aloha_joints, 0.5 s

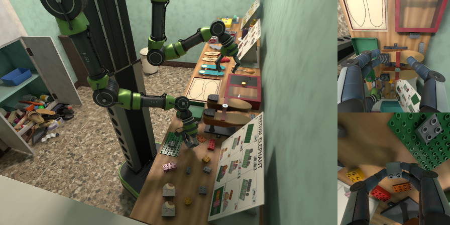R joints -48 -3 80 -40 -63 -103, 381 18 45, -1 0 -100, -97 25 1, 25, tips 0 -20 144, 12 22 147, -12 22 147. L joints 39 -17 135 12 -80 163, 342 401 290, -1 0 -100, 94 34 -1, 58, tips 0 38 145, 12 -37 147, -12 -37 147. Torso joints 816. Base. Camera 803 -517 869, -54 52 -66, 74 67 -8
[0.672, -0.290, 2.348, 0.210, -1.394, 2.850, 0.46, 0.000, 0.038, 0.145, 0.012, -0.037, 0.147, -0.012, -0.037, 0.147, -0.832, -0.047, 1.394, -0.690, -1.094, -1.806, 0.20, 0.000, -0.020, 0.144, 0.012, 0.022, 0.147, -0.012, 0.022, 0.147, 0.816, 0.000, 0.000, 0.000]

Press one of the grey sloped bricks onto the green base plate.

[0.672, -0.289, 2.346, 0.209, -1.394, 2.850, 0.46, 0.000, 0.038, 0.146, 0.012, -0.037, 0.147, -0.012, -0.037, 0.147, -0.661, -0.356, 1.719, -0.323, -0.763, -2.617, 0.08, 0.000, 0.008, 0.130, 0.012, -0.003, 0.137, -0.012, -0.003, 0.137, 0.816, 0.000, 0.000, 0.000]
